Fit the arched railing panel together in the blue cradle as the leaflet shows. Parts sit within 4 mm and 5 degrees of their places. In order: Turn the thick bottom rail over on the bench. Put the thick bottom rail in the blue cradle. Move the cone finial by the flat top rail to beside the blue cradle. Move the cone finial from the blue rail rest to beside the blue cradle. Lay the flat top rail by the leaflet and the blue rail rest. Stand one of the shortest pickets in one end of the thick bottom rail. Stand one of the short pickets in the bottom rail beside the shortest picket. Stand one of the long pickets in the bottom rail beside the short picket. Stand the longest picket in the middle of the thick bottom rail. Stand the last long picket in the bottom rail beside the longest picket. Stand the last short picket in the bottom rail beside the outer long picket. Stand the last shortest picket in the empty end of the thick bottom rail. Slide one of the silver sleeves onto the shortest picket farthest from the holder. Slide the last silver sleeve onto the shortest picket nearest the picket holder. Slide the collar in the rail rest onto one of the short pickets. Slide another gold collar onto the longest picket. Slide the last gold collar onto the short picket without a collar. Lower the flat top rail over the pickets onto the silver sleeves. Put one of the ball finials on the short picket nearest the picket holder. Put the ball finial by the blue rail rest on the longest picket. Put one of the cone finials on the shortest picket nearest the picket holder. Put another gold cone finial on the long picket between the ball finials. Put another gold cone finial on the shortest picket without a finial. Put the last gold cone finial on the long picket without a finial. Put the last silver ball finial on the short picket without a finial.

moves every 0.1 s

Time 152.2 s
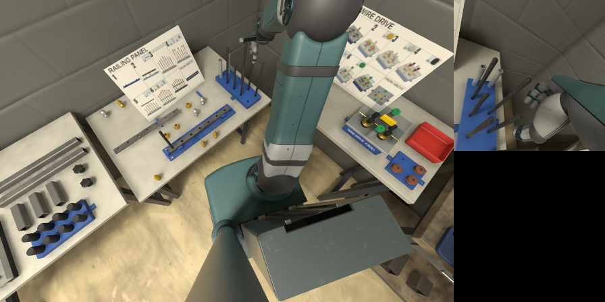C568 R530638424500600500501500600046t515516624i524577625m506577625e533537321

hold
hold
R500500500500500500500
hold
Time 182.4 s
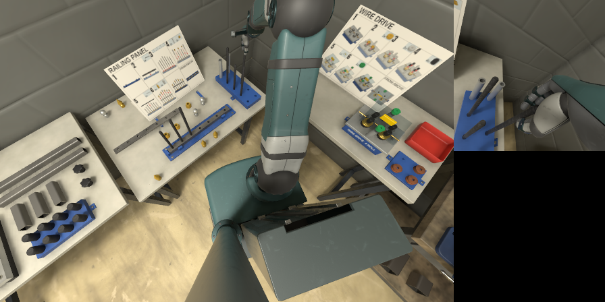C568 R521640436500600500495500600016t516529624i524560625m506560625e530544331

Rt499504500i500495500m500495500
Rt500504500i500495500m500495500
Rt500505500i499494500m500495500
Rt500505500i499494500m500495500
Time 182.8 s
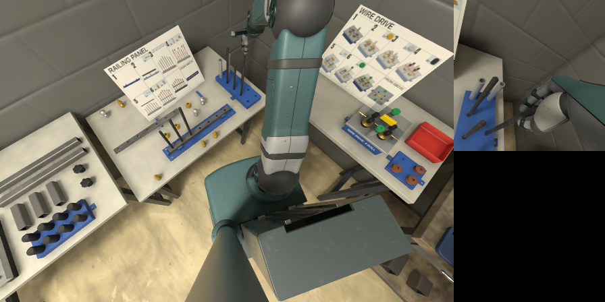C568 R521640436500600500495500600006t515533625i524554626m506554626e530544331

Rt500502499i499498499m500499499
Rt501507498i499497498m500498498
Rt501511496i499496497m499496497
hold
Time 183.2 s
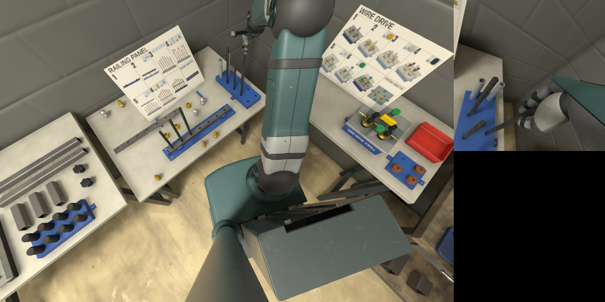C568 R521640436500600500495500600004t515533624i524552626m506553625e530544331

Rt501509497i499499498m500498499
R500498500t501507498i499497498
R500496500
R500493500i499494498m500496498
